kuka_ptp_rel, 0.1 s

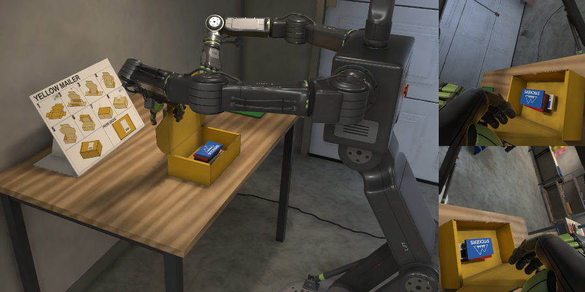R joints 89 28 -88 50 131 -85 -116, 587 -137 1027, 26 24 -93, -65 76 1, 60, tips 15 9 125, 21 84 125, 4 84 125, -13 85 122, -27 83 111. L joints 92 26 -99 48 140 -82 -122, 592 132 1015, 27 -25 -93, 65 76 -1, 60, tips 15 -9 125, 21 -84 125, 4 -84 125, -13 -85 122, -27 -87 109. Torso joints 462. Base. Camera -127 1270 1655, 37 -79 -48, -90 -43 1

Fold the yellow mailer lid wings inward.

R: PTP_REL {A1 0.80, A2 -0.36, A3 -3.54, A4 -0.30, A5 2.78, A6 1.46, A7 -1.21}
R: GRIP(60.4)
L: PTP_REL {A1 -0.29, A2 -0.10, A3 -0.01, A4 0.00, A5 -0.06, A6 0.28, A7 -0.11}
L: GRIP(60.1)
SET_torso({t1 -4.6})
